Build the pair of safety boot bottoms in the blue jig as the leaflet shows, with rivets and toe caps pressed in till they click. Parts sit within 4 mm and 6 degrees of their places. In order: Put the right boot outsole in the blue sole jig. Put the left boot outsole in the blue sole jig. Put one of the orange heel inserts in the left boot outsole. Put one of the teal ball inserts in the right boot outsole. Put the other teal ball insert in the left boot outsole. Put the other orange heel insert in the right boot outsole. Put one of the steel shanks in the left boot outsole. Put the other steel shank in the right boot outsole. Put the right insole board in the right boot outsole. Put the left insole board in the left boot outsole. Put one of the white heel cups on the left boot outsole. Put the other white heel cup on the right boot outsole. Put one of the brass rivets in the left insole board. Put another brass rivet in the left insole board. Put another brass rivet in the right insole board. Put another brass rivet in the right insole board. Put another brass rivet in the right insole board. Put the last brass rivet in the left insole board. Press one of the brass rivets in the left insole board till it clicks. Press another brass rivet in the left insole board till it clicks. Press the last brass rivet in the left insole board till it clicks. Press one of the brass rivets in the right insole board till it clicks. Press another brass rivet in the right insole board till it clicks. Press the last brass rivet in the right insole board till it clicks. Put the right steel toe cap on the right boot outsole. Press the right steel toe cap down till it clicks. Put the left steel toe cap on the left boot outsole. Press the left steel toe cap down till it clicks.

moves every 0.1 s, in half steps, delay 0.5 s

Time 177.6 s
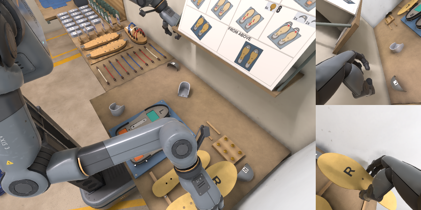C553 R520638270500600500555500417051t517511624i527581624m506577624r487542557e417599278 L511619448516598516421503561012t517474607i526434609m506456575r487460566e401546470

R449524577502498502500e476494497
R449524577e485494494
R447524577e486496498
R449524577e485500510
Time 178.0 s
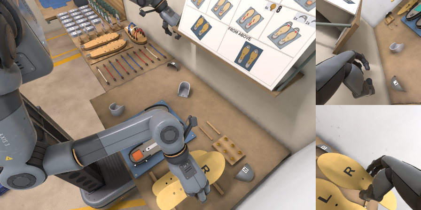C553 R513642281500600500555500417051t517511624i527581624m506577624r487542557e411600283 L511619448516598516421503561012t517474607i526434609m506456575r487460566e401546470

R449522577e498500504
R452522571e502500502
R459520562e496504514
R471514545e499504512
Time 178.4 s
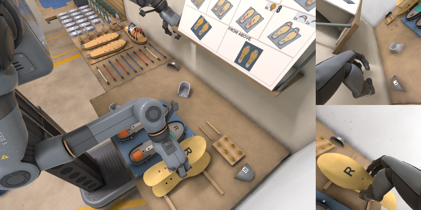C553 R501647299499600500556501417051t517511624i527581624m506577624r487542557e405599282 L511619448516598516421503561012t517474607i526434609m506456575r487460566e401546470

R481508528e506502503
R490502513e506500499
R498500504
hold
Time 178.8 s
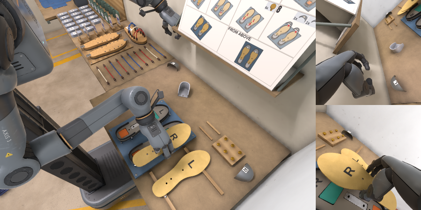C553 R490652315499600500556500417051t517511624i527581624m506577624r487542557e404599283 L511619448516598516421503561012t517474607i526434609m506456575r487460566e401546470

hold
R500508498500498498500
R500520498502496496500
R498528498
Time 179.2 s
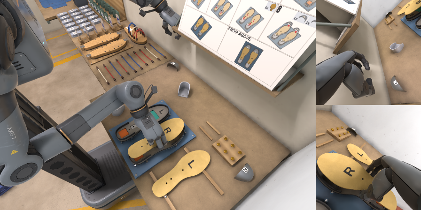C553 R485654322499600500556500417051t517511624i527581624m506577624r487542557e404599284 L511619448516598515421503561012t517474607i526434609m506456575r487460566e401546470

R498532496500498498500
R500524498
R500514500500500498500
R500506500
